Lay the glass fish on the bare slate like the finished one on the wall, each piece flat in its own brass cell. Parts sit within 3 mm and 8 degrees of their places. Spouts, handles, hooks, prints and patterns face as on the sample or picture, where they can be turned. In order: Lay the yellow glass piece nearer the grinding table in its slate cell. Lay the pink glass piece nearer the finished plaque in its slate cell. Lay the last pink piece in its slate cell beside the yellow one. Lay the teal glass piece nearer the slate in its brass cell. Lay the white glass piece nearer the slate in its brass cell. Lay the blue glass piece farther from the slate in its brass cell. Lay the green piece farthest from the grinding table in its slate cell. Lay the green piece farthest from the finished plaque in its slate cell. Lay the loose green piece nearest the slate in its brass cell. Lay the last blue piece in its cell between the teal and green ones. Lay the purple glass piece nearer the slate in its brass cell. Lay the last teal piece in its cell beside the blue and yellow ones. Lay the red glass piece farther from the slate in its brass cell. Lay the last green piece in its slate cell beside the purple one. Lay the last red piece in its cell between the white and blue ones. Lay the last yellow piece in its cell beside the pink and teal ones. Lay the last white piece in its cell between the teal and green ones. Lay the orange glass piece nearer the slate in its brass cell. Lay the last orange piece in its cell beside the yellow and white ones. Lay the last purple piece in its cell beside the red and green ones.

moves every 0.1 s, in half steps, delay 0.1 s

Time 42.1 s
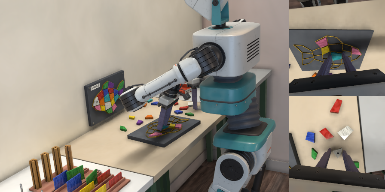C518 R558689766500600499579500562049e621590794 L505684693473595515452500412045e477625623

hold
hold
hold
hold
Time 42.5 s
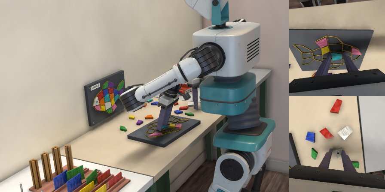C518 R558689766500600499579500562038e621590794 L505684693473595515452500412051e477625623

R500498500
R499486498500500500493 L500494500
R498472497500504500504 L499486498
R490460487500514500500 L493478492500504500500
R479456473500530500500 L485476483499506498500
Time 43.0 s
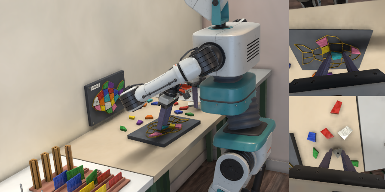C518 R558684765500600499582501558038e622589793 L504682692473595515451500413051e477623623

R465466453502550499500 L478480474498510497500
R453480440502568499500 L468488465497514495500
R443490427500582500500e396492505 L461494458496518493500
R438496418498592501500e383498495 L458496453495520491500
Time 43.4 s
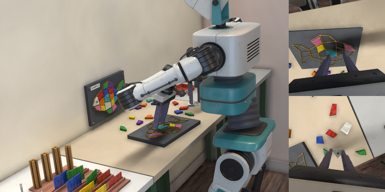C518 R548679752500600501599500514038e605587795 L498679685478596515443500418051e474618610

R436500415498596501500e380504485 L459496450493520492500
R434502416498596501500e384508476 L460496452494520494500
R434500416498596501500 L458496453494520494500
R436500415498596501500 L457498451494520494500
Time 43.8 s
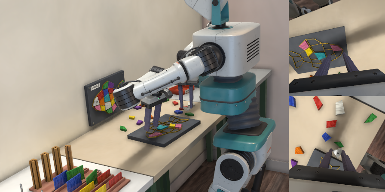C518 R536679736501600501588500453038e578589789 L490678676484598514432500427051e474611594

R437500416498596501500 L457498451494520494500
R435500417501596502500 L460498452494520494500
R435500417501596502500 L458498453492518495500
R436500415498596501500e421516433 L457496451492520495500
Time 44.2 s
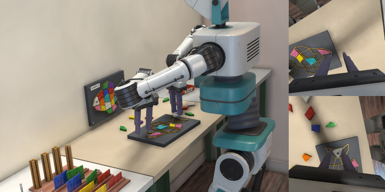C518 R522679717501600501536500407038e558594777 L481677665491599512422500438051e477606581

R434498416498596501500 L457496451492520495500
R434498416499594503500 L459496450492520495500
R437500416501594502500 L460498452492520495500
R436500419500594500500 L458498453491520496500
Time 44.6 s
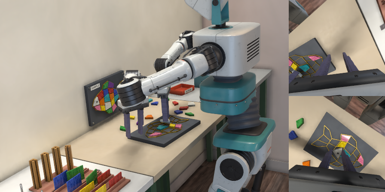C518 R507679699501600500466500406038e543597760 L471677654496600507413500450051e480602574

R441500423498588501500 L462498455492518498500
R446500432499578503500 L467498459494516497500
R457502446499562503500 L473498470495514499500
R468502461499546503500 L480498477495510499500
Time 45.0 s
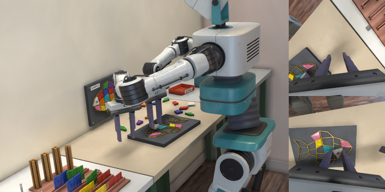C518 R495679683501600500417501444038e535601744 L464676645499600502408500462051e482600571

R479504475499530503500 L487498487497506499500
R489506486500518500500 L493498492
R494508494500508500500 L497500495
R498508497
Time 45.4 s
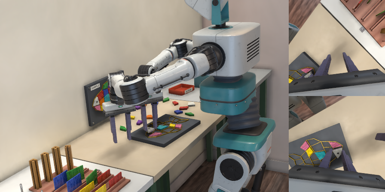C518 R491680678500600500408500462038e534602739 L461676642500600501406500466051e482600570

R500506500
hold
L500500500
R498500501
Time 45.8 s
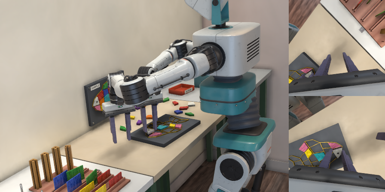C518 R491681678500600500408500462038e534602739 L461676642500600501406500465051e482600570

hold
R500500500 L500500500500502500500
hold
hold
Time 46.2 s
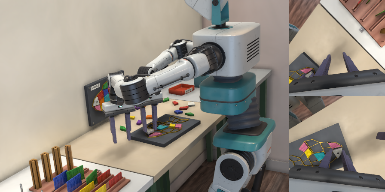C518 R491681678500600500408500462038e534602739 L461676642500600501406500466051e482600570

R500506500500502500500
R501510497
R501510497
R502510499
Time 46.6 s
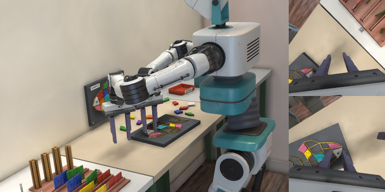C518 R491683677500600500407500463038e534603739 L461676642500600501406500466051e482600570

R500508500
R500504500
R500502500
hold
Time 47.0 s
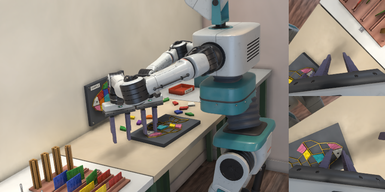C518 R491684677500600500407500463038e534604739 L461676642500600501406500466051e482600570

hold
hold
R500500500500502500510 L500500500500500500487
hold
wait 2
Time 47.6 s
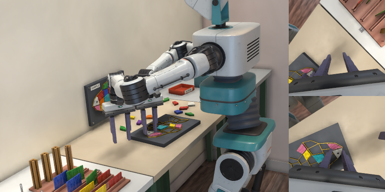C518 R491684677500600500407500463048e534604739 L461676642500600501406500466038e482600570

hold
hold
R500496500
R501492502500498500500
R501486513500492500500 L500500507
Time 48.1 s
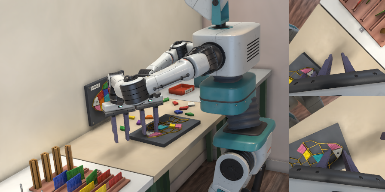C518 R491683677500600500407500463048e534603739 L461676642500600501406500466038e482600570

R501484530500482500500 L499502519
R502484555500468500500 L499502533
R505490583500452500500 L496502549e474502546
R506494605500438500500 L494502561e471508557
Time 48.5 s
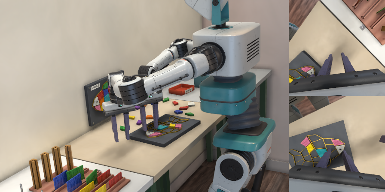C518 R492680689500600500418500442048e537601749 L461676649500600501406500466038e479601576

R507498621502428499500 L495504570e471514566
R506500629502424499500 L497504574e473514569
R507500630500422500500 L495504575500500500500e475510573
R507500630500422500500 L495504575
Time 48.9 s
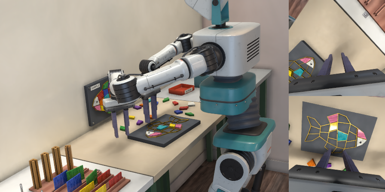C518 R493680713500600500455500411048e548598767 L460677662500600500406500466038e473604591

R509500629502422499500 L495504575
R507500630502420499500 L495504575
R507500630501420502500 L494504576
R507500630501422502500 L494504576
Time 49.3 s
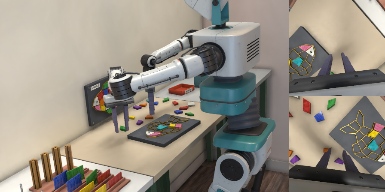C518 R495680741500600500512500401048e560596779 L459678679501600500406501466038e470606607

R507500630500422500500 L495504575
R506500629502422499500 L495504575500500500500
R507500630503422501500 L495504575
R508500623501424502500 L496504572
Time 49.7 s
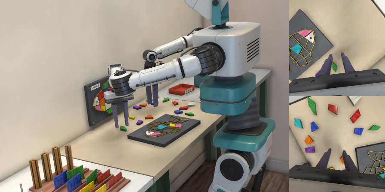C518 R496680770500600500564500423048e569596785 L458679695501600500406501466038e471607624

R507500614500430500500 L495504566
R505502595502442499500 L495506554
R503506572503454501500 L497508541501500502500
R503510549503468501500 L498510529
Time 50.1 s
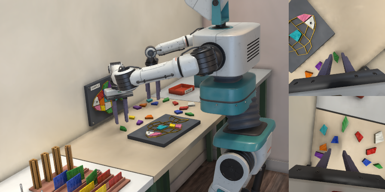C518 R498680794500600499594500465048e571597786 L457680709501600500406501466038e474607637

R502514531503480501500 L498514517
R500518516502488499500 L498520508
R500520507 L500520504
R499516503 L501516502
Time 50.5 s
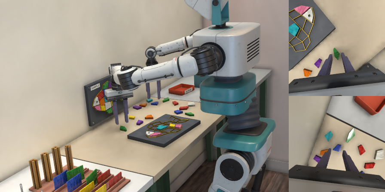C518 R498684799500600499597500475048e570599785 L456684712501600500406500466038e475608640

R498510501 L500510500
R499506498 L500506500
R499504498
hold
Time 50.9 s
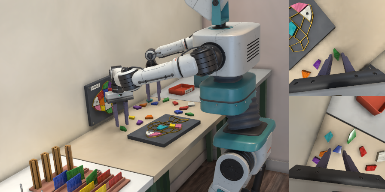C518 R498686799500600500597500474048e569600784 L456686712500600500406500466038e476609640

hold
R500506500500498500500 L500506500500498500500
R500514500 L499514498
R500518500 L499518498
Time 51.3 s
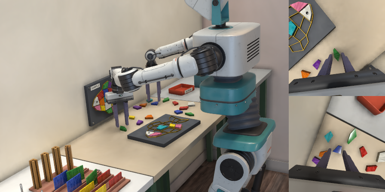C518 R498687799500600500597500475048e569600784 L456687712500600500406500465038e476610640

R501516502 L500516500
R501510502 L501512502
R500506500 L500506500
R500502500501498502500 L500502500
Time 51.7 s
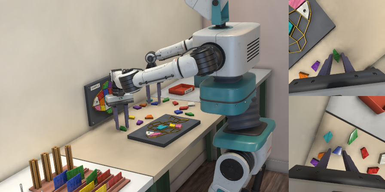C518 R498690799500600500597500475048e569602784 L456690712500600500406500465038e476611640

hold
R500500500500500500500
hold
R500500500
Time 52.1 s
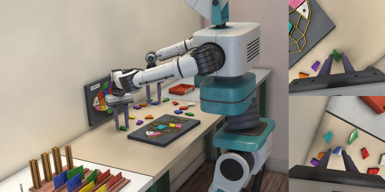C518 R498690799500600500597500476048e569602784 L456690712500600500406500465038e476611640

R500500500500500500484 L500500500500498500484
hold
hold
hold
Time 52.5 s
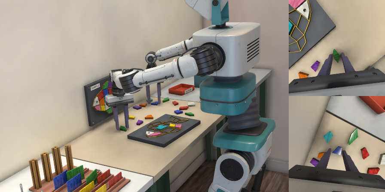C518 R498690799500600500597500476040e569602784 L456690712500600500407500464027e476611640

hold
hold
R500498500 L500498500500500500494
R500484500500500500493 L500492500
R501470497500500500504e506476506 L500484500
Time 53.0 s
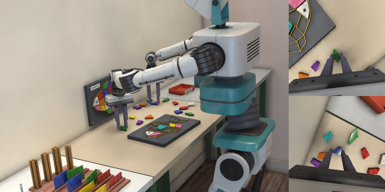C518 R498689799500600500597500476037e569601784 L456689712500600500407500464026e476611640

R503458482500502500500 L500474500
R506454459500504500500 L500470500
R511464431499506498500 L500474500
R515478408497508499500 L500480500
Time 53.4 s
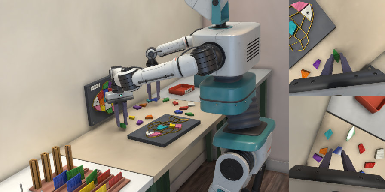C518 R499680790500600500596500473037e573595787 L456684712500600500407500464026e475608640

R519492391497510499500 L499490498
R519496382499512498500
R519500375499512498500 L500500500
R520500372499512498500
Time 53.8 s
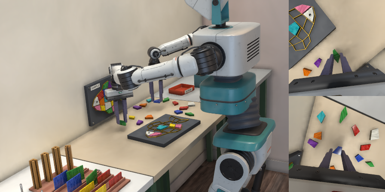C518 R503679769500600500594500466037e573594787 L456682712500600500407500464026e475607640

R521502374497512499500
R520502377497512499500
R520500377500512500500
R520500377500512500500e448498468
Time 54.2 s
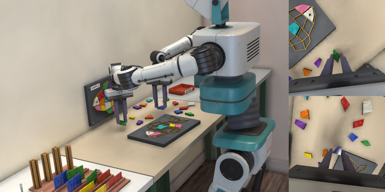C518 R507679742500600500591500458037e566595783 L456682712500600500407500464026e475607640

R518500385497510499500
R515500399497510499500
R513502420499508498500
R509502441500506500500
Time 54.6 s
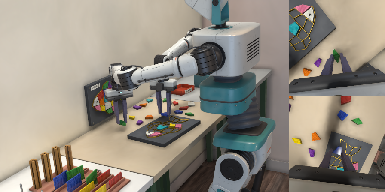C518 R511679716500600500587500451037e555596775 L456682712500600500407500464026e475607640

R505504462498504501500
R503508477
R501510490
R501508497
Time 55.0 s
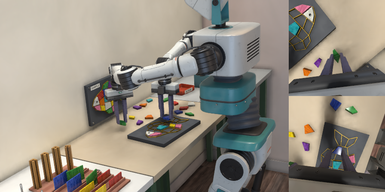C518 R512680710500600500586500449037e553597772 L456682712500600500407500464026e475607640

R499506498
R500504500
R500502500
hold
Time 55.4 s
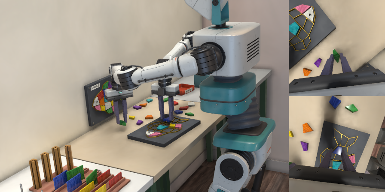C518 R512681710500600499586500449037e553598772 L456682712500600500407500464026e475607640

hold
R500506500502502499500
R500512500
R500516500
R500514500
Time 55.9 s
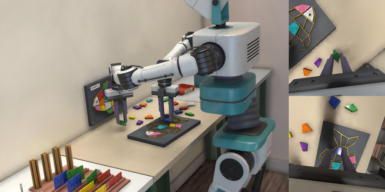C518 R512684710500600500586500449037e552599771 L456682712500600500407500464026e475607640

R500510500
R500506500
hold
hold
